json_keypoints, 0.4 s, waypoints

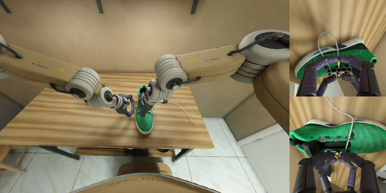R 415 18 94, 37 28 -89, -93 4 -37, 13, tips 0 -15 130, 0 14 131. L 427 64 72, 42 -38 -82, 89 0 46, 1, tips 0 10 130, 0 -8 131. Base. Head 0 48. Camera 105 1 521, 67 0 -75, 0 -100 0
{"right": {"points": [370.9, -15.6, 200.3, 430.6, 17.5, 100.2, 399.9, 18.9, 87.8], "thumb": [0.0, -15.3, 129.9], "index": [0.0, 14.4, 130.9]}, "left": {"points": [375.7, 109.7, 170.6, 435.7, 63.9, 76.7, 417.4, 63.9, 67.2], "thumb": [0.0, 9.7, 130.2], "index": [0.0, -7.6, 130.6]}, "base": [0.0, 0.0, 0.000], "head": [-0.002, 0.837]}

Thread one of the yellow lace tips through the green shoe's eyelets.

{"right": {"points": [372.2, -14.1, 198.8, 432.1, 18.4, 98.6, 401.3, 20.1, 86.2], "thumb": [0.0, -15.4, 129.9], "index": [0.0, 14.4, 130.1]}, "left": {"points": [374.7, 97.7, 173.7, 434.6, 55.5, 78.2, 416.8, 55.7, 69.0], "thumb": [0.0, 6.4, 127.3], "index": [0.0, -1.6, 127.5]}, "base": [0.0, 0.1, 0.000], "head": [-0.002, 0.835]}
